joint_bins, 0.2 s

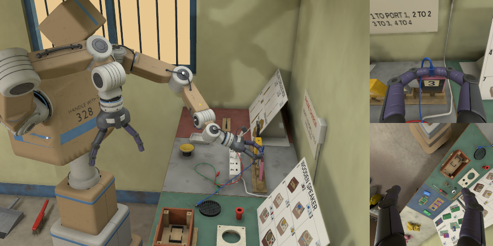R joints 145 31 -115 107 -84 45 108, 342 -260 1251, 0 0 -100, 64 77 0, 126, tips 0 -74 146, 0 74 147. L joints 72 25 -118 61 3 -50 -150, 671 325 969, 90 24 -37, 26 -96 0, 7, tips 0 13 130, 0 -11 131. Torso joints 613. Base. Camera 858 -1056 1854, -32 82 -48, 93 36 -1

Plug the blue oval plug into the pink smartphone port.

128 128 128 127 128 128 128 255 128 128 128 128 128 128 126 126 127 122 129 131 129 0 128 127 128 128 128 128 128 128 128 128
